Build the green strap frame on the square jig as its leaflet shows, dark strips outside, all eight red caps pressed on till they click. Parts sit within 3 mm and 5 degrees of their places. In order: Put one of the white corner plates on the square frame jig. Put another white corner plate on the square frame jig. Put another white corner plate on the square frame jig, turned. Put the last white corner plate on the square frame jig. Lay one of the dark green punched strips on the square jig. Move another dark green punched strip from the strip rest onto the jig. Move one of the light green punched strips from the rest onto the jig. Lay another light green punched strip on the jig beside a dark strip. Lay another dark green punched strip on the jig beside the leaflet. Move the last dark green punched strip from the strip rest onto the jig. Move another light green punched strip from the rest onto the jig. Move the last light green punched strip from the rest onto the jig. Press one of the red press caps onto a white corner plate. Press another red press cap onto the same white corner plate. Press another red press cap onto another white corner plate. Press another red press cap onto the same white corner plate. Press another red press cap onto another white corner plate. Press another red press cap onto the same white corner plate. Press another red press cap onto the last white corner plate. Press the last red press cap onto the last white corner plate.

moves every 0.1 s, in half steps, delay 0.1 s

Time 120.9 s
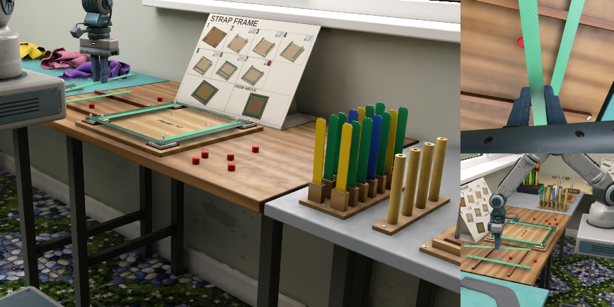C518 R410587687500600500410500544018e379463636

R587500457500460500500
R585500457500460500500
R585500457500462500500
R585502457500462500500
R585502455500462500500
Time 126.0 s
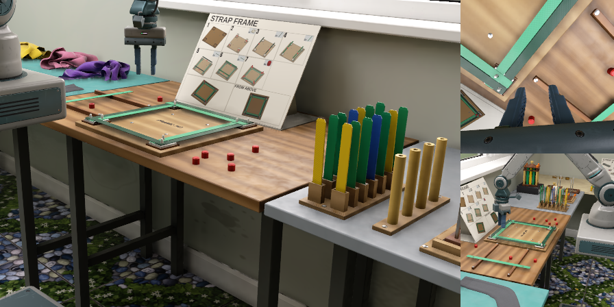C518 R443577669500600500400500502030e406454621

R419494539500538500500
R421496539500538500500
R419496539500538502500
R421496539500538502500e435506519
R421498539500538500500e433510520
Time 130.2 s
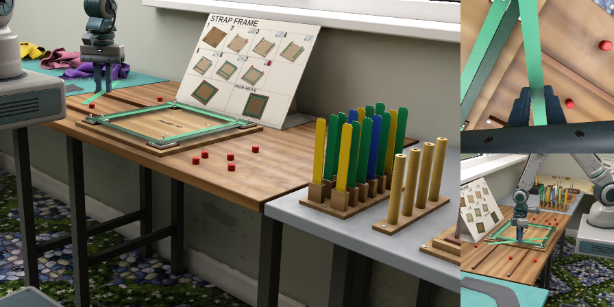C518 R418588653500600500400500509018e396450622

R542502420500462500500e553486459
R542502422500462500500e553488458
R540504422498462500500e551492458
R540504422498462500500e551494456
R542504422500462500500e548496454
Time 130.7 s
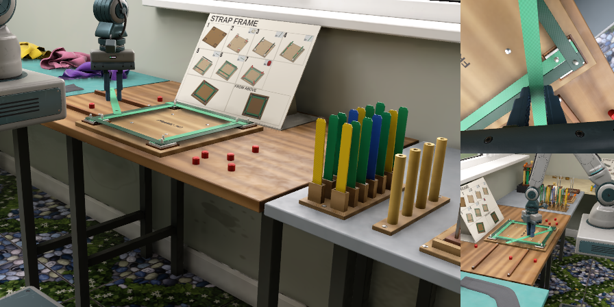C518 R429589631500600500404500473018e410447610

R542506422500462500500
R542510422500462500500
R540512422500462500500
R540512424500464500500
R535512435500470500500
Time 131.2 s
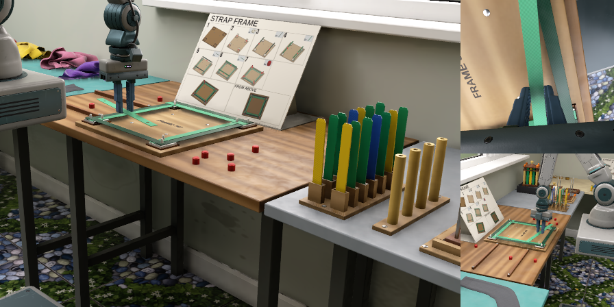C518 R440591610500600500420500440018e423447597

R526512450500476500500
R514508473500486498500
hold
hold
R500500500
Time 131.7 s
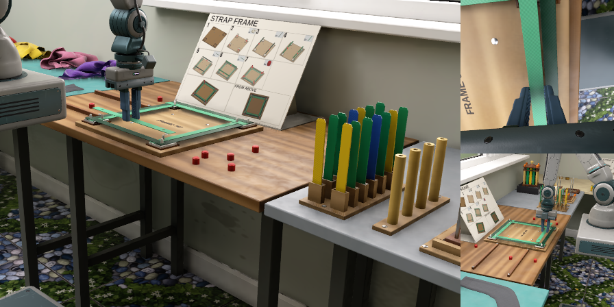C518 R445593601501600500430501429018e430448590

hold
hold
R502500498
hold
hold
hold
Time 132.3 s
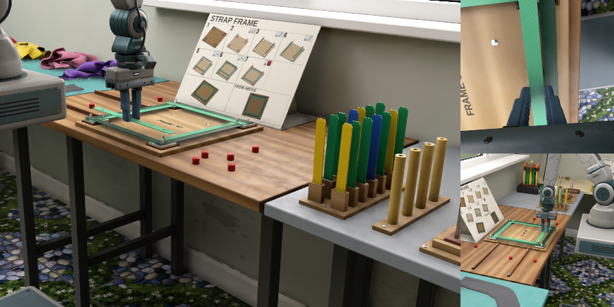C518 R445593601501600500429501429018e430448590

R500510500
R500518500
R500518500
R500514500
R500512500
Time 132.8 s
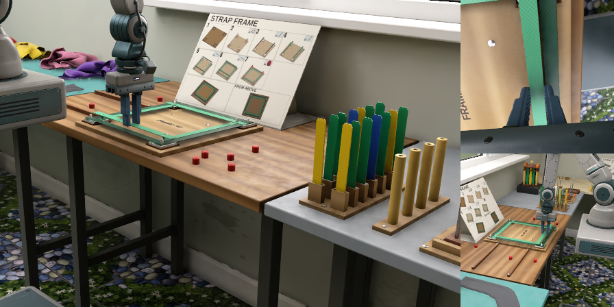C518 R445596601501600500429501429018e432451592

R500512500500500500510
R500508500500500500509
hold
hold
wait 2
R504476500
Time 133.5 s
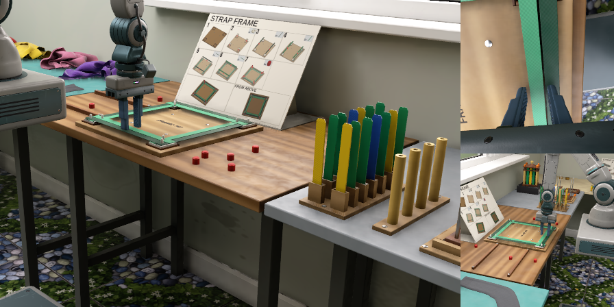C518 R445598601501600500429500429027e433453593

R509452493500502500500
R532450469500512500500
R558462447500522500503
R575478436500528502500
R577490431500528502500
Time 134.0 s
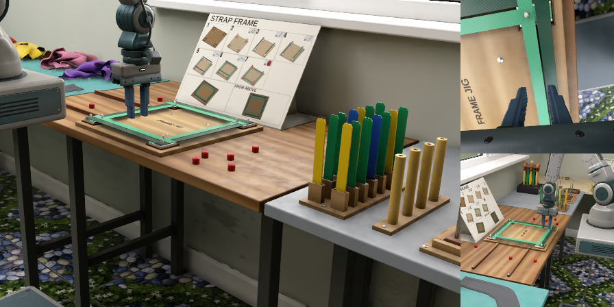C518 R451589595501600500424501436027e431446580

R578498429500528500500
R578500429500528498500e524514450
R579500431500528500500e524516456
R579502431500528500500e526520456
R580502429500528500500
